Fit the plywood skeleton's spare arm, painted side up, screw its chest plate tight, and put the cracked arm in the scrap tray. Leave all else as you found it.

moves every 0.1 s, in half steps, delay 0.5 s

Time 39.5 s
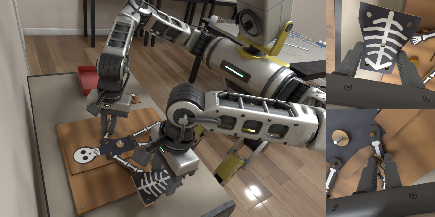C536 R480618371500600500400500504013e487547441 L521605323500600501451500587055e592545315

R449494537501526498500
R440502543500532500500
R436506545500534500500e492502531
R436508545500532500500
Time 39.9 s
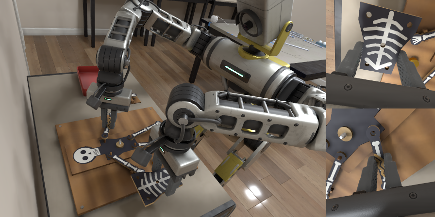C536 R480611371499600500400500505013e487544442 L521605323500600501451499587055e592545315

R434506544500532500500
R436506545500534500500
R436506545502534501500
R440510543502530501500
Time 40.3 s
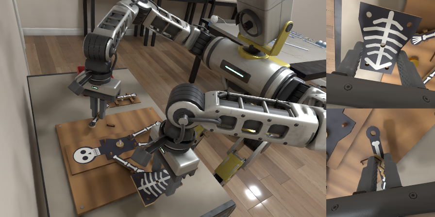C536 R468610379500600500403500526013e485544449 L521605323500600501451499587055e592545315

R455528532500522500500
R472544519499514502500
R487548508
R496538502500502500500
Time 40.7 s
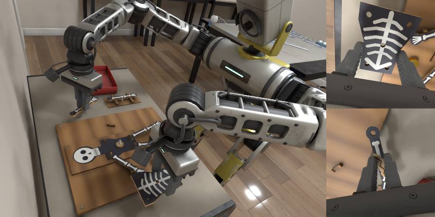C536 R454611389500600500413501549013e483547454 L521605323500600501451499587055e592545315

R500522500
hold
hold
hold
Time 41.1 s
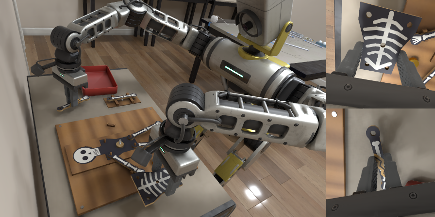C536 R445618395500600500421500562013e481551456 L520605323500600501451500587055e592545315

hold
hold
R503500500
hold
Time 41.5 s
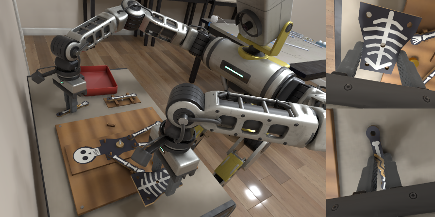C536 R445622395500600500421500562013e481553456 L521605323500600501451500587055e592545315

R500500500
hold
hold
R500500500500500500521
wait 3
R500486500500504500500
